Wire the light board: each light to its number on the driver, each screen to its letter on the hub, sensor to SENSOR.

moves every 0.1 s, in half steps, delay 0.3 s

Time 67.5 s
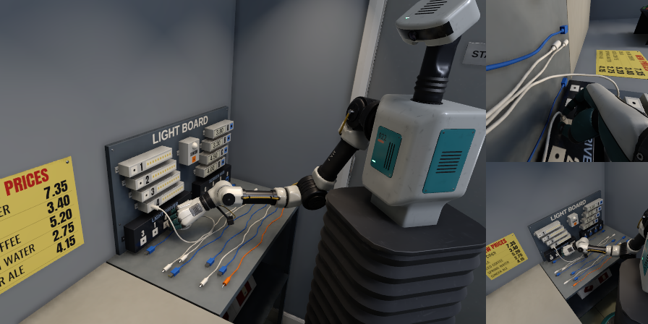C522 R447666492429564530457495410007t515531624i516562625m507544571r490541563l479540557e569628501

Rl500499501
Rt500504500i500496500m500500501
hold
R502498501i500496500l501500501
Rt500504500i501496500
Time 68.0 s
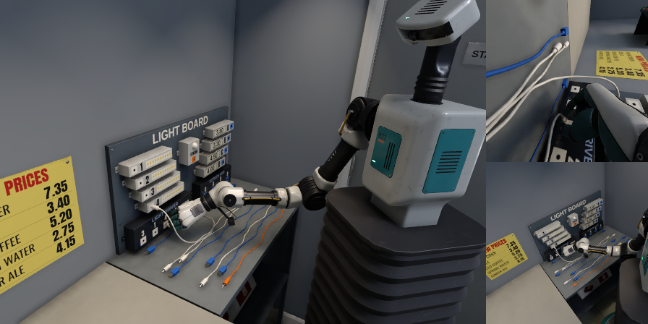C522 R447667492429564530457495410007t515531624i516563625m507543574r490540566l478539559e570628501

Rt499499500i500496500
Rt500503499i501496499
Rt501511496i502489496m500500497r500500497l500500498
R498496499t502519493i503483493
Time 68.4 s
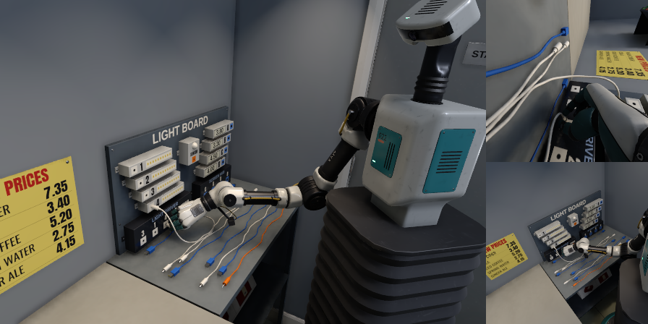C522 R448667492429564530457495410001t516535624i516558626m506543574r490540566l479539560e570628501

R496496500t502518493i503484493m500500497r500500497l501500497
R494494499t502518494i503484493m500500497r500500497l501500497
R494492499t502520492i503481491m500500497r500500497
R491494500t501523490i502479489m500500497r500500497l500500498
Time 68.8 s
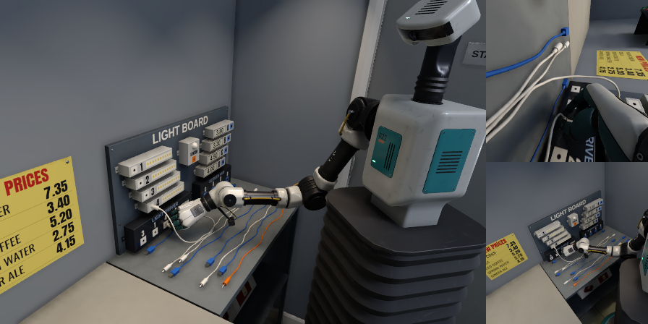C522 R448667492430564530457495410000t516537623i517554624m506543572r490540564l479539558e570628501

R488494503t501526488i502475487m500500497r500500497l500500498
R484492506t502529486i504473485m500500497l500500498
R481490509i505472485m500500497r500501497l500501498
R476492509t502530486m500500497l500501498
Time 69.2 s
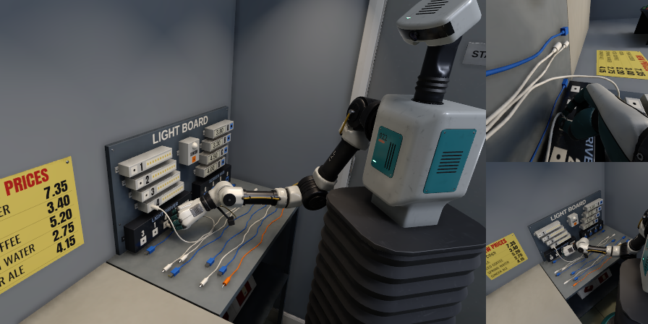C522 R447667492430565530457495410000t517538623i518554624m506544568r490540561l479539555e569628501

R474492510
R475490511
Rt502531485i505472484m500501499r499501499l500501499
hold
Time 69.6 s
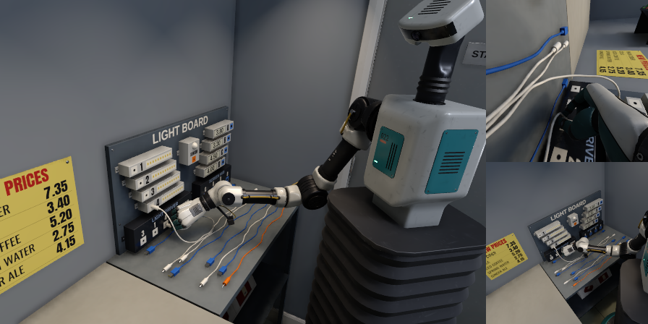C522 R447667492430565530457495410000t517538623i517553624m506544564r490541557l479540552e568627501

hold
R492494503t502527487i505475486
R500494500t500513495i502489495m500501503r500500502l500500502
R500494500t499495500i499506500m500497506r500499505l500499503
R500492500t498489501i498512501m500499506r501497506l501498507
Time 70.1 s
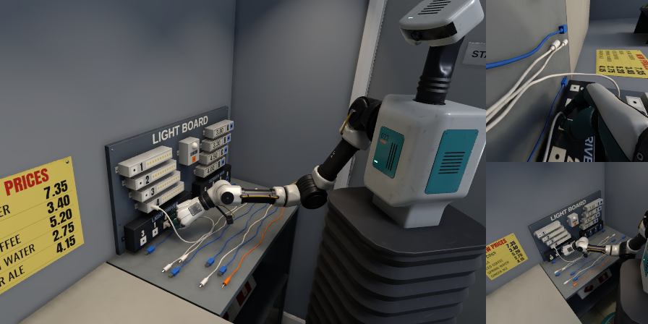C522 R446666492430565530457495410000t517539623i517554624m506545563r490542556l478541551e567627501

R503490497t498487501i498513501m500500506r500499507
R510486493t498489501i497511501m500501504
R523482488t499496500i499503500r500501503l500500502
R532472483t500501500i500499500m500500502
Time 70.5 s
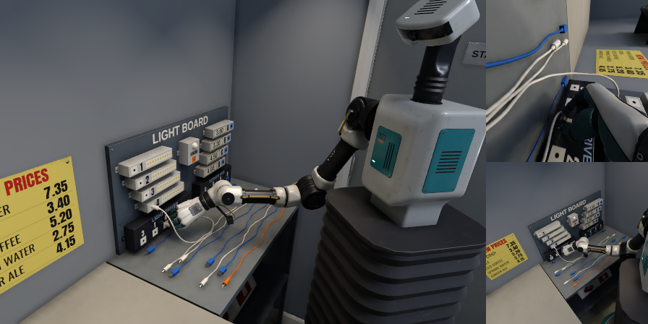C522 R446666493430564530457495410005t516532624i516562625m506543569r490539562l479540556e568628501

R542466479t500502500m500500502
R542462479
R531474485
hold
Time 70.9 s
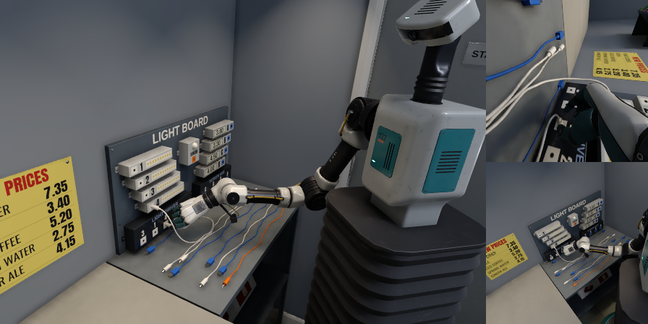C522 R450662490429564530457495410014t515527624i515568625m506544573r490540566l479539559e572629501

hold
hold
hold
R501496498
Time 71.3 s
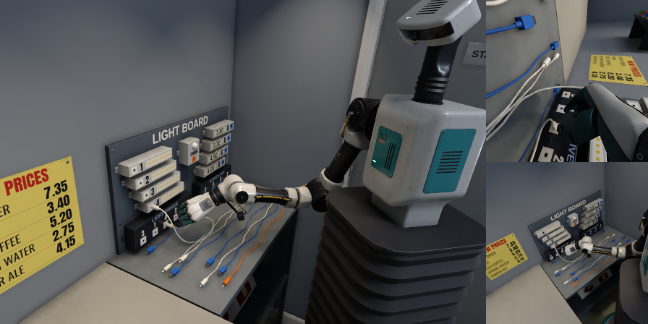C522 R455658488429564530457495410013t515527624i515567625m507544574r490540566l479539559e577630502

R504494500t500493500i499506500
R517484501t500481500i499518500
R534472507t500478500i499521500
R552458510i500516500
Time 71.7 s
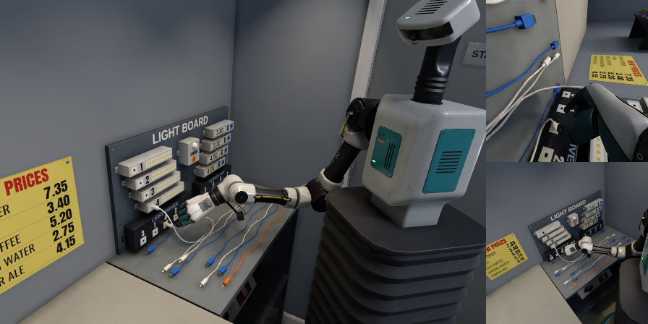C522 R455658488429564530457495410013t515527624i515567625m507544574r490540566l479539559e577630502

R566450514
R570446514
R570444514
R570444514
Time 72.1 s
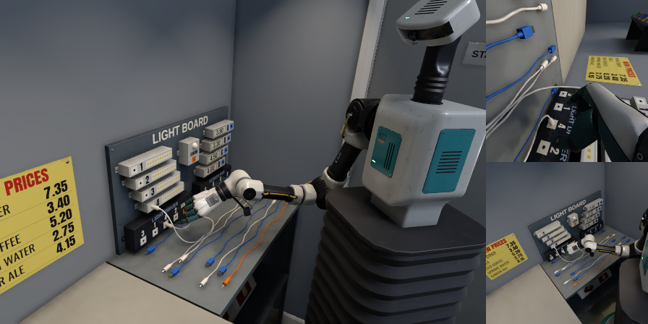C522 R462653490429564530457495410045t515506624i515588626m506544574r490540566l479539559e582629506

R570444516
R566442514501506498500
R561444516503514497500
R545460518505522498500
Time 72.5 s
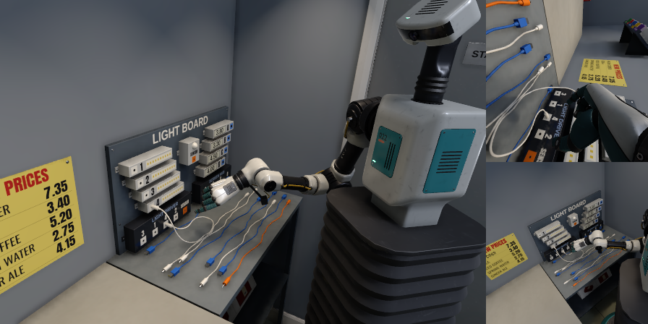C522 R477642493429564530457495410047t515504624i515589626m506544574r490540566l479539559e593625519

R526482520508524497500
R509496513505518498500
R502498505
hold
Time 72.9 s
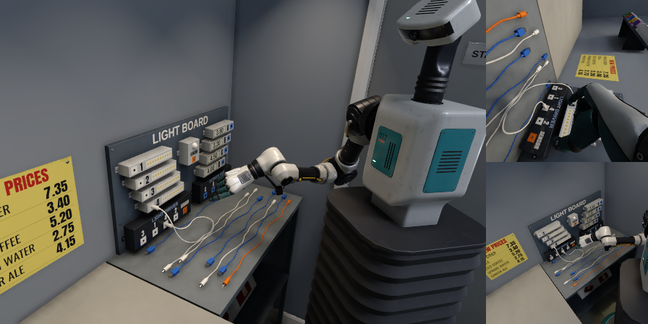C522 R487633497433564538448497415047t515504624i515589626m506544574r490540566l479539559e600617532

hold
hold
hold
R498498495
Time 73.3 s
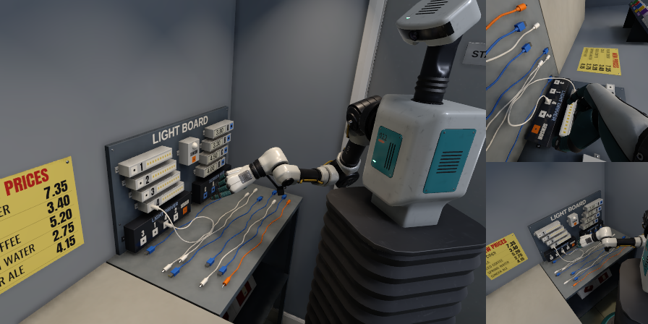C522 R488633499436564543443499418047t515504624i515589626m506544574r490540566l479539559e602618529

R496498494
R496500494
hold
hold
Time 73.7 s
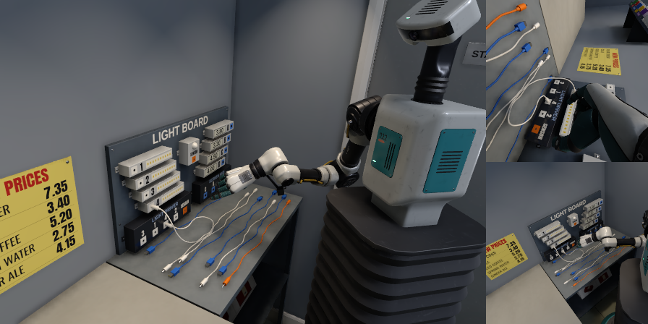C522 R488633499436564543443499418047t515504624i515589626m506544574r490540566l479539559e602619529

hold
B500500499
B501499492
B503498480
B505497464
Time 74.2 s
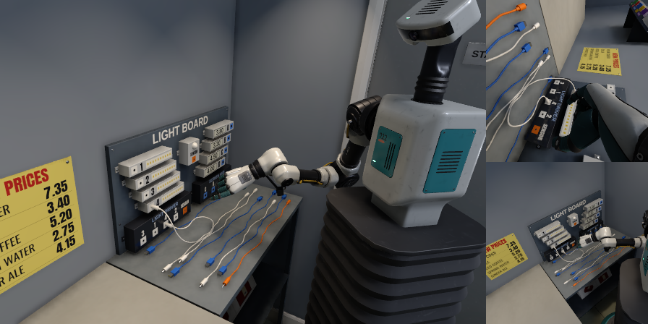C522 R488634499436564543443499418047t515504624i515589626m506544574r490540566l479539559e601620528

B506496450
B508495439
B509494430
B510494425
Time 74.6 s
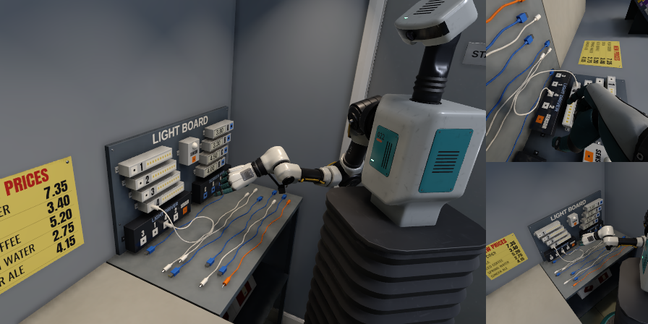C522 R491634507440564547438499422047t515504624i515589626m506544574r490540566l479539559e605619529

B510493423
B510494424
B509494429
B508495438
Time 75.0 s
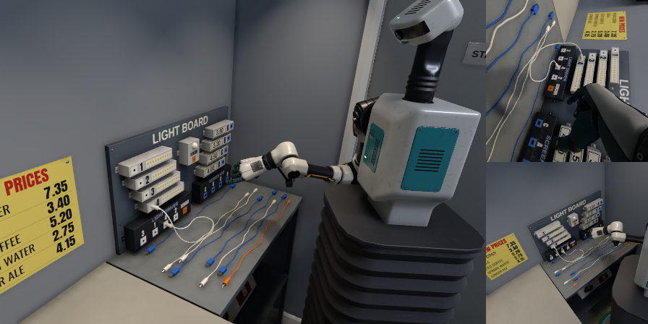C522 R503634531450564558423499436047t515504624i515589626m506544574r490540566l479539559e619619529

B506495448
B505497461
B503498476
hold
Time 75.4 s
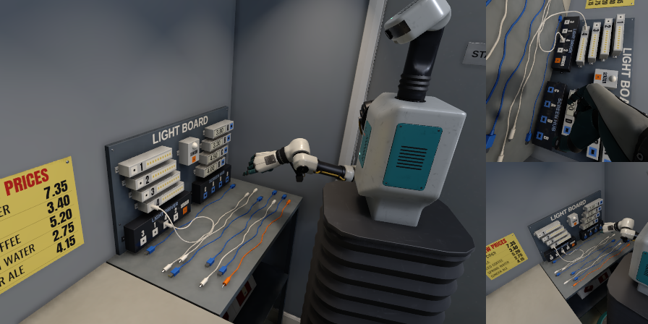C522 R519634551463564567412499452047t515504624i515589626m506544574r490540566l479539559e633619527

hold
hold
hold
hold
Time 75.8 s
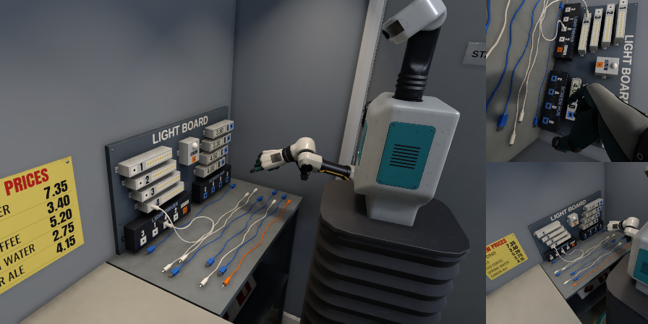C522 R525634557467564569410499457047t515504624i515589626m506544574r490540566l479539559e638620525

R495518522502510496500
R492542547502522495500
R488566576505536489500
R481578592507544485500
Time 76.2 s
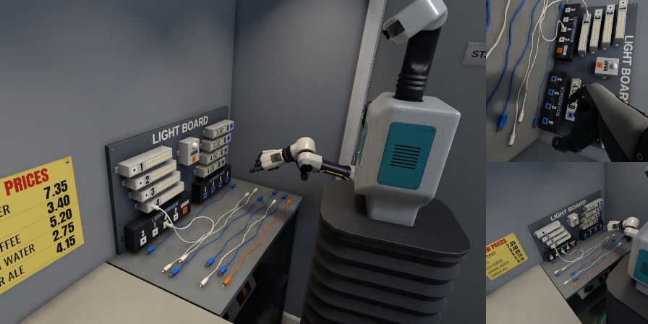C522 R525634557467564569410499457047t515504624i515589626m506544574r490540566l479539559e638620525

R459574600507548484500
R437562601507546485500
R415550587503538488500
R404544573500530489500
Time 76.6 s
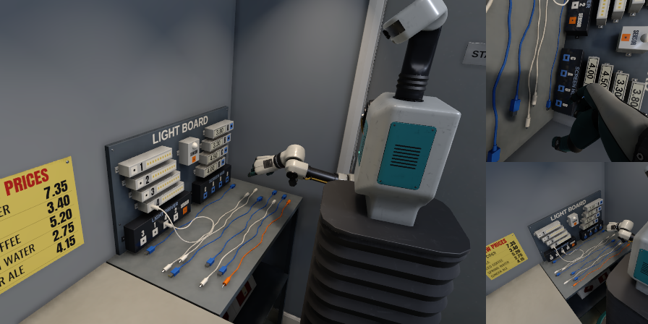C522 R524647573490564576402507481047t515504624i515589626m506544574r490540566l479539559e628626519

R411540552498522490500
R428538533497518492500
R458528516498510495500
hold
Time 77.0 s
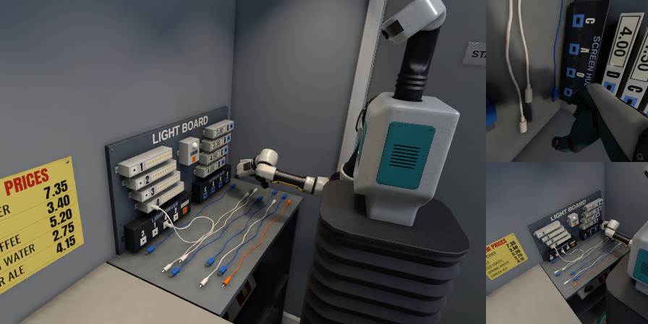C522 R509658590514563577401516505047t515504624i515589626m506544574r490540566l479539559e599629516

R498498499
hold
hold
hold
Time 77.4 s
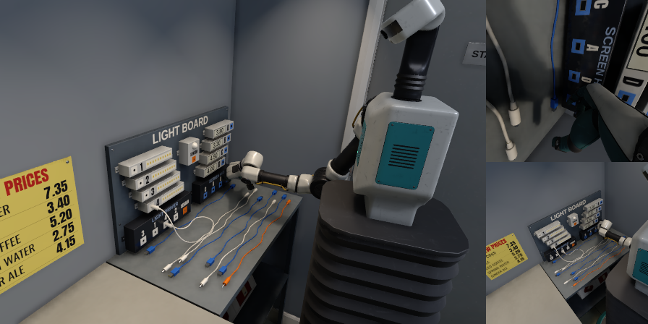C522 R502663593521563575403520511047t515504624i515589626m506544574r490540566l479539559e582625516

hold
R503494497
hold
hold
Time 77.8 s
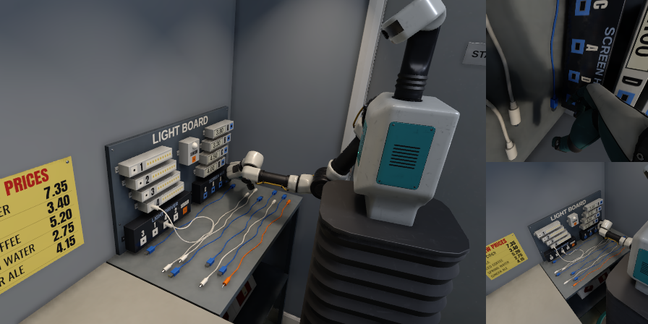C522 R502663593521563575403519511047t515504624i515589626m506544574r490540566l479539559e583625516

hold
R494510499500502500500
R489524500
R489532500
R496530498
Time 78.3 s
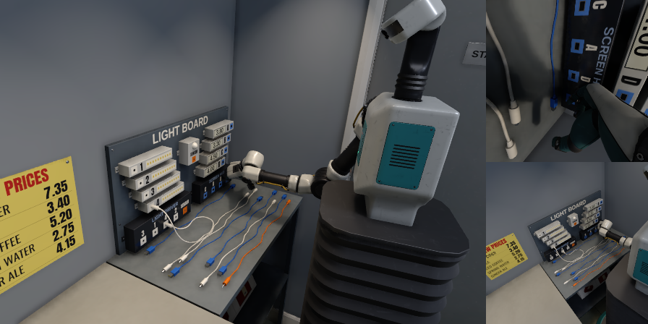C522 R502662593521563575402519511047t515504624i515589626m506544574r490540566l479539559e583625516

R501524498
R502518496
R501508498
hold
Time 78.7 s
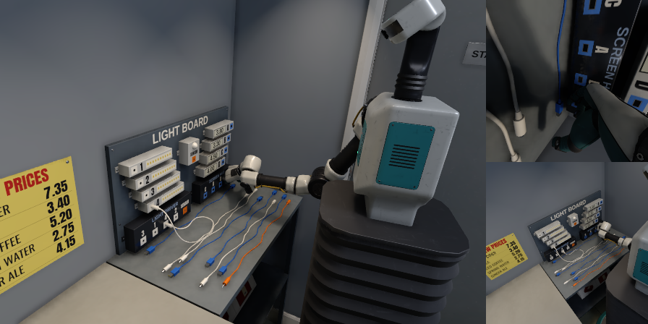C522 R500668594522563574403519512047t515504624i515589626m506544574r490540566l479539559e580624515

hold
hold
hold
hold
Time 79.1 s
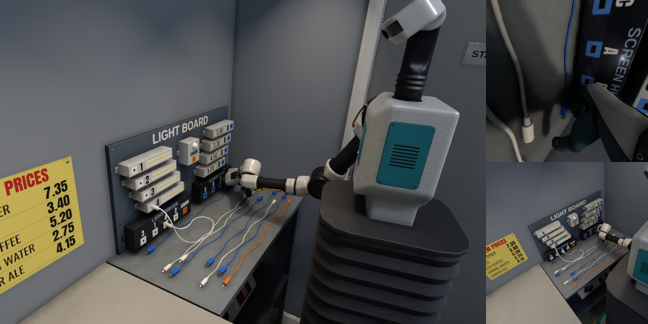C522 R500671594521563575403519512047t515504624i515589626m506544574r490540566l479539559e580624515

R503496497
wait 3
Rt500507500i500496500
Rt500513500i500490500
R501496498t500513500i500490500
Rt500511500i500490500
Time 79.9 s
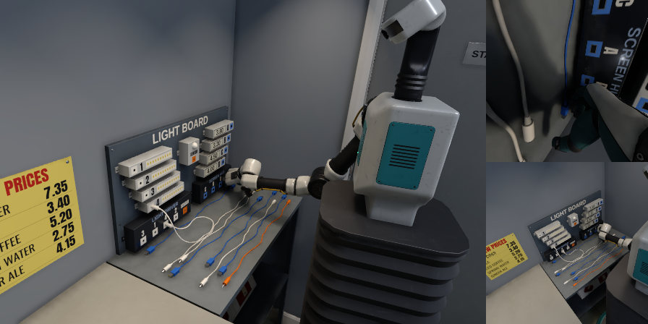C522 R500671594522563575403519512047t515504624i515589626m506544574r490540566l479539559e580624515

Rt500509500i500488500
Rt500508500i500488500
Rt501501500i501495499
Rt502513497i502485496m500500498r500500498l500500498
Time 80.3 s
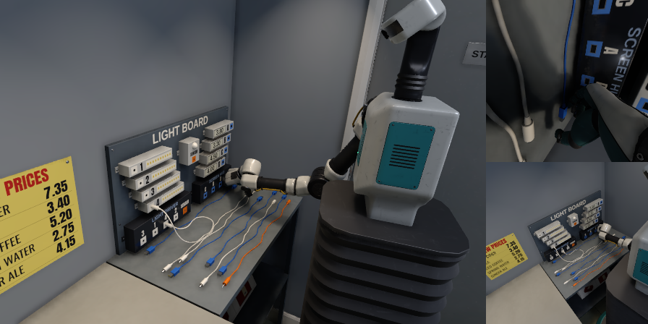C522 R500671594522563575403519512027t515519624i515577626m506544574r490540566l479539559e580624515

Rt501502499i501495499m499500500r499500500l500499500
Rt501513497i502485497m500500498r500500498l500500499
Rt499497502i499506502m500500501r500500501l500500501
Rt500507499i500495499m500500499r500501500l501500500
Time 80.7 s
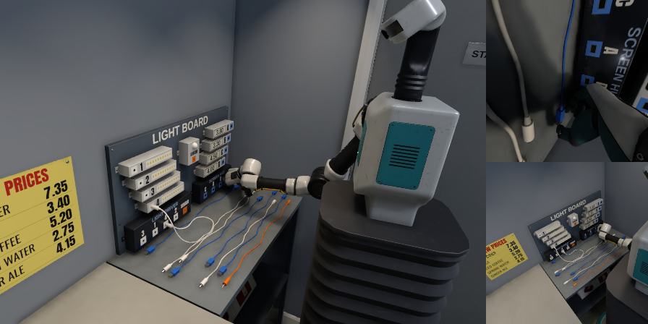C522 R500671594522563575403519512010t516528623i516563624m507544573r490540565l479539559e580624515

Rt499494502i498509502m500500502r500500502l501500501
R501496498r500500501
Rm500500501
hold
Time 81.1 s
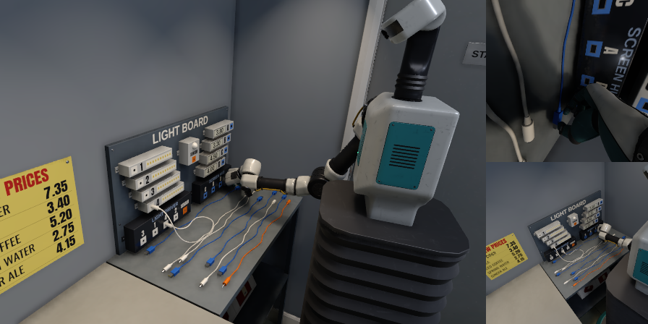C522 R500671594522563575403519512004t516532623i516560624m506544573r490540565l479539559e580624515

R501494498
R501486498
R501478498502502501500
R500478496502504505500
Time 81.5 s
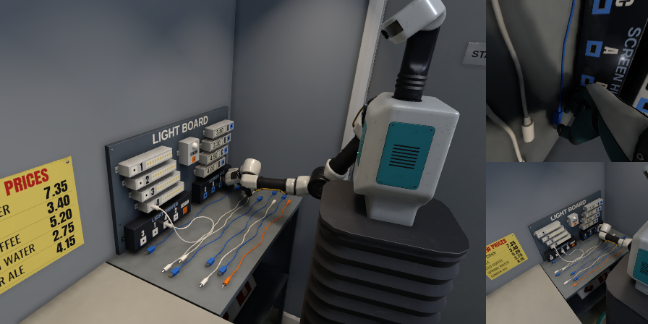C522 R500671594522563574403519512013t515527625i515566625m506544574r490540566l479539559e580624515

R497482492502506510500
R493484490502508516500
R490482489503510519500
R491482487504512521500
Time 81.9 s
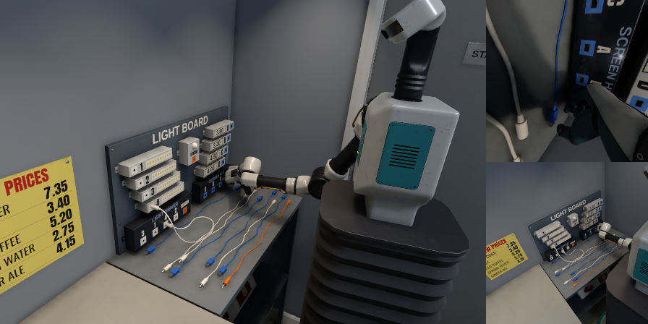C522 R500668594522563575402517514013t515527625i515566625m506544574r490540566l479539559e580624515

R491480487504512521500
R492482488503510517500
R493486490503508512500
hold
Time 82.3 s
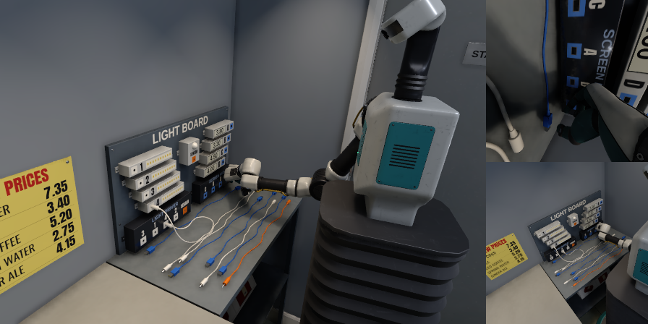C522 R498666592519564574402504521013t515527625i515566625m506544574r490540566l479539559e581625514

R501496498501502503500
hold
hold
hold
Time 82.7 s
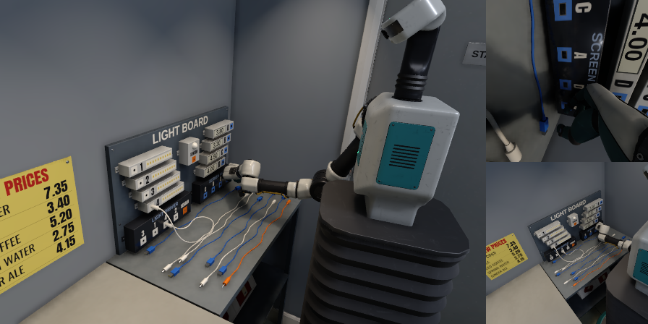C522 R497664590517564574403497525013t515527625i515566625m506544574r490540566l479539559e581626512

R503500499499510502500
R505504502497520503500
R505508502492526503500
R507508503491528505500
R507510503491530505500
R508512506491532505500
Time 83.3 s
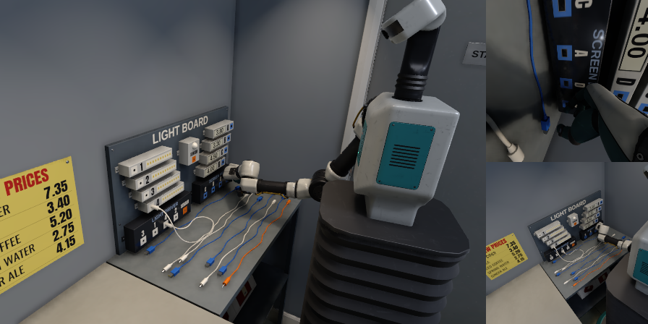C522 R497665591521565573405496531013t515527625i515566625m506544574r490540566l479539559e580625512

R508518506491532505500
R511524505491530505500
R507526503494522504500
R504520500497512501500
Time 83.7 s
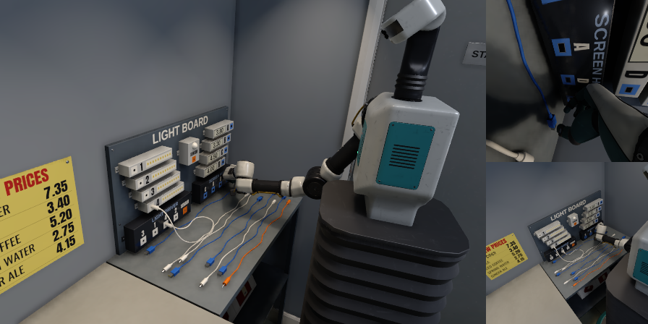C522 R499668592533570563413496550013t515527625i515566625m506544574r490540566l479539559e574623513

R503510499
R503502497
Rt502500500
hold
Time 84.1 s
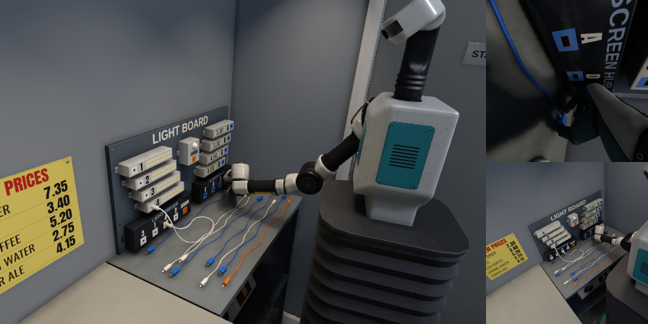C522 R501673593540574554422496563013t514527625i515566625m506544574r490540566l479539559e568619514

R503500499t503499500
Rt502505500i500495500
hold
R503502499i500495500
Rt502505500i501494500
Rt502505500
